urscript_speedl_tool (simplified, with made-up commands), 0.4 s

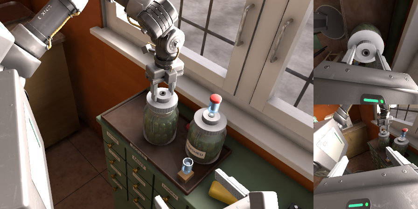R 80 420 237, -43 32 84, 89 0 45, 110. L 47 595 683, 0 100 0, 86 0 51, 55. Camera 803, 3 69 73, 100 -5 0

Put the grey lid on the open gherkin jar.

right: speedl(in_tool([0.000, 0.000, 0.000, 0.00, 0.00, 0.00]), a=5)
right: rq_move(0)
left: speedl(in_tool([0.002, 0.001, 0.033, 0.00, 0.00, 0.00]), a=5)
left: rq_move(150)
